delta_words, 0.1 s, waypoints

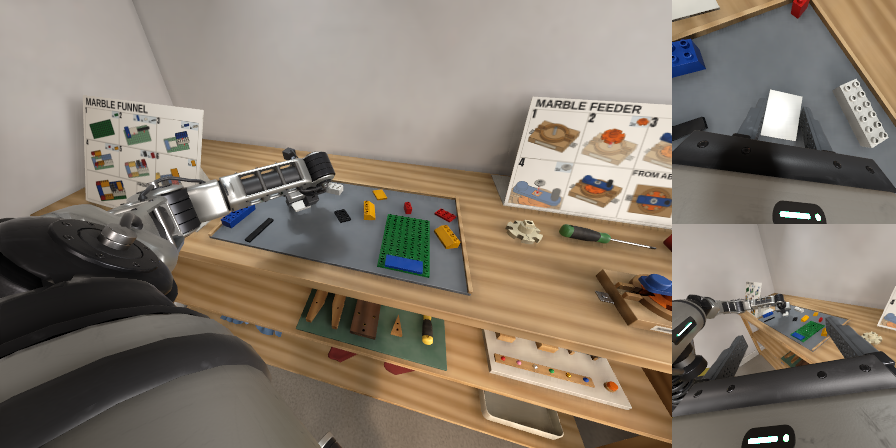R 380 105 15, -60 10 79, 80 -1 60, 110. L -110 412 600, -34 75 56, 85 0 52, 47. Base. Head 43 40. Camera 1238, 0 64 76, 100 0 0

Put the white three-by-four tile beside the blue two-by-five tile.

R right 0 L up 15 tipaway 0 close 11 B500500500 E499500
